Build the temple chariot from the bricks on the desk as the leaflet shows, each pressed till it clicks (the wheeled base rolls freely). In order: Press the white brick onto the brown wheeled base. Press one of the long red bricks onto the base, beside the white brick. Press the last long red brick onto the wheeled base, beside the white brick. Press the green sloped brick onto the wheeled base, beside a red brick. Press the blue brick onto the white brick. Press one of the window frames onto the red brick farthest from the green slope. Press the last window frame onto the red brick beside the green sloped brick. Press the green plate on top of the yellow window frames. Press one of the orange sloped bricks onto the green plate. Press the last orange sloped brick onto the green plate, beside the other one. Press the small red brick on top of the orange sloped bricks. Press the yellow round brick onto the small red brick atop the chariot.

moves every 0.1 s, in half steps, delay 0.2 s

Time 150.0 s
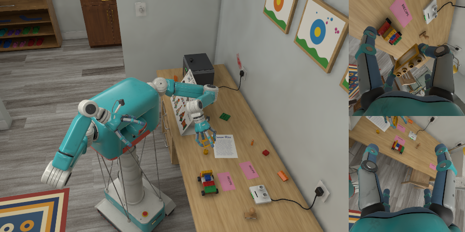C542 R453720469575566506493516402126t500427623i572500623m500572623r428500623e381732421 L547785509534582454592480533056t500537623i575500622m500468622r425500621e559766595

B517483485
R500498503 L501496504 B511482499
L498496504
L497496505
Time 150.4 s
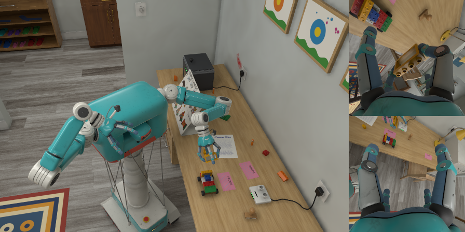C542 R448720459575566495478517404126t500427623i572500623m500572623r428500623e370732423 L548786484527582449596480518056t500537623i575500622m500468622r425500621e572766568

hold
hold
hold
hold
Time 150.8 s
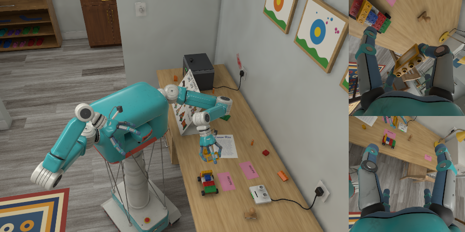C542 R451720458575566496481516403126t500427623i572500623m500572623r428500623e374732420 L550786486528582450596480521056t500537623i575500622m500468622r425500621e573766570

hold
hold
hold
hold
